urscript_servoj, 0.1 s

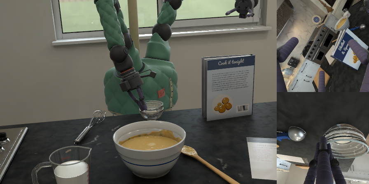R joints 47 -3 27 117 31 15 35, 367 -434 69, 40 9 -91, -84 44 -32, 6. L joints 7 12 17 91 70 76 35, 550 59 428, 15 -99 -7, -90 -11 -42, 102. Torso joints 261. Camera 1208 -1464 550, -61 73 -30, 78 63 -6
servoj([0.8209, -0.0577, 0.4745, 2.0344, 0.5410, 0.2700, 0.6189]) # right
rq_move(240) # right
servoj([0.1164, 0.2101, 0.2937, 1.5809, 1.2260, 1.3269, 0.6120]) # left
rq_move(0) # left
set_torso([0.261])

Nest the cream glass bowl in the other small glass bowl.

servoj([0.8216, -0.0560, 0.4743, 2.0336, 0.5396, 0.2705, 0.6198]) # right
rq_move(139) # right
